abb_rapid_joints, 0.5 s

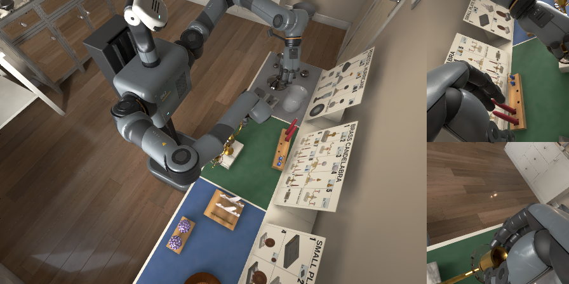R joints 94 39 -80 106 125 -59 -49, 414 105 187, 0 -4 -100, -57 82 -4, 24, tips 16 25 123, 25 66 125, 6 65 125, -13 40 66. L joints 77 106 -61 117 128 -64 -32, 500 297 322, 3 5 -100, -50 86 3, 39, tips 17 -19 124, 26 -74 125, 6 -75 125, -13 -40 66. Torso joints 600. Base. Camera 539 -428 996, -21 40 -89, 88 47 0
T_ROB_R: MoveAbsJ [93.7,39.4,-79.9,105.5,124.9,-58.8,-49.4], vmax, fine, tool0;
T_ROB_R: g_MoveTo 23.9;
T_ROB_R: Set_thumb [16.4,25.5,123.4];
T_ROB_R: Set_index [25.3,66.3,124.6];
T_ROB_R: Set_middle [5.6,65.5,125.1];
T_ROB_R: Set_ring [-13.1,40.2,66.2];
T_ROB_L: MoveAbsJ [77.1,106.5,-60.7,117.5,128.2,-63.5,-32.0], vmax, fine, tool0;
T_ROB_L: g_MoveTo 38.9;
T_ROB_L: Set_thumb [17.1,-19.0,123.8];
T_ROB_L: Set_index [26.0,-74.2,125.1];
T_ROB_L: Set_middle [5.6,-74.5,124.9];
T_ROB_L: Set_ring [-13.1,-40.0,66.3];
Set_torso [599.6];
Set_base [0.0,0.0,0.0];

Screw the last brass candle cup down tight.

T_ROB_R: MoveAbsJ [112.1,47.8,-103.1,126.2,90.5,-26.9,19.4], vmax, fine, tool0;
T_ROB_R: g_MoveTo 6.7;
T_ROB_R: Set_thumb [17.3,37.3,120.6];
T_ROB_R: Set_index [24.3,59.8,122.6];
T_ROB_R: Set_middle [5.6,58.9,122.2];
T_ROB_R: Set_ring [-13.2,40.2,61.1];
T_ROB_L: MoveAbsJ [77.1,106.5,-60.7,117.6,128.1,-63.5,-31.9], vmax, fine, tool0;
T_ROB_L: g_MoveTo 39.3;
T_ROB_L: Set_thumb [17.0,-19.1,123.8];
T_ROB_L: Set_index [26.3,-74.2,125.0];
T_ROB_L: Set_ring [-13.3,-40.0,66.4];
